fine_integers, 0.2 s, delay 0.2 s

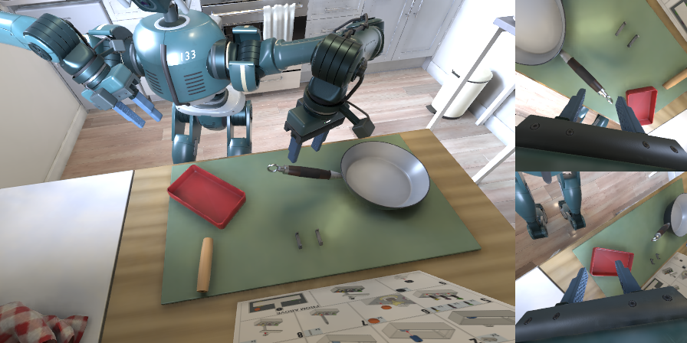R 346 22 1043, -8 43 -90, 3 90 43, 50. L 387 392 1014, -4 -12 -99, 64 -76 7, 55. Base. Camera 758 354 1415, -60 -11 -79, -13 99 -4
34566,2228,104266,-227,-29785,-6707,5038,38713,39205,101415,28586,10391,-1163,5528,0,0,0

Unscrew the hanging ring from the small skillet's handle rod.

35685,11575,101057,-316,-28086,-10715,5038,35784,44964,98674,25292,15822,-1862,5528,1,0,0
